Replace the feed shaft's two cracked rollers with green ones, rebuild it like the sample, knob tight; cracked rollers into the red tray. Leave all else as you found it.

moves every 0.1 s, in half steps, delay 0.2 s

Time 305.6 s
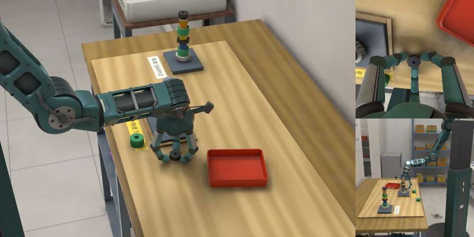C537 R499731513500600500492500400039t500470652i524514652m477513652e442657465

R500458500
R500432500
R500410502
R499398504
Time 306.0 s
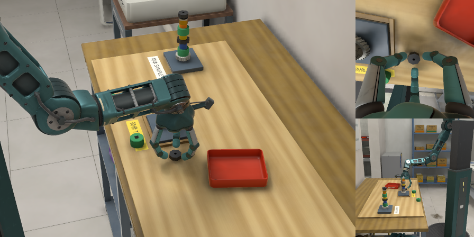C537 R499724513500600500492500400040t500472653i525514652m476514652e440658464

R498394510
R498394518
R495398530
R493402546
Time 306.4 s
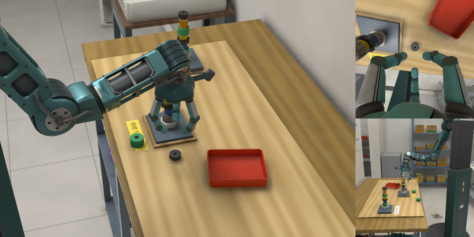C537 R499701514500600500492500400040t500472653i525514652m476514652e441657466

R491414562
R490432578
R486456585
R487480579
